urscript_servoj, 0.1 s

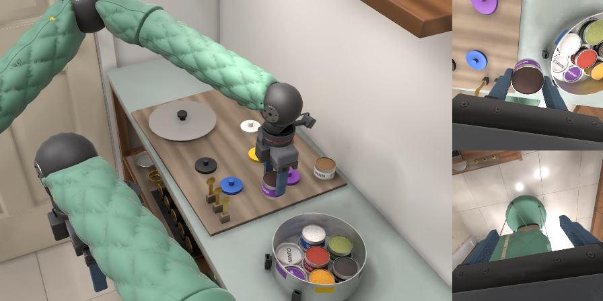R joints 130 45 -87 144 -48 86 -82, 348 -101 261, 0 0 -100, 0 -100 0, 110. L joints 120 25 -115 95 116 -77 56, 792 28 147, 0 0 -100, -10 -100 0, 53. Torso joints 467. Base. Camera 283 -725 975, 35 69 -63, 89 -45 1
servoj([2.2755, 0.7842, -1.5122, 2.5080, -0.8330, 1.5005, -1.4305]) # right
rq_move(0) # right
servoj([2.0886, 0.4411, -2.0042, 1.6607, 2.0160, -1.3512, 0.9727]) # left
rq_move(133) # left
set_torso([0.467])
set_base([0.000, 0.000, 0.0000])

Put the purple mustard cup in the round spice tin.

servoj([2.0826, 0.3672, -1.9846, 1.6455, 2.0353, -1.3400, 1.0159]) # left
rq_move(156) # left
set_base([0.000, 0.000, -0.0002])
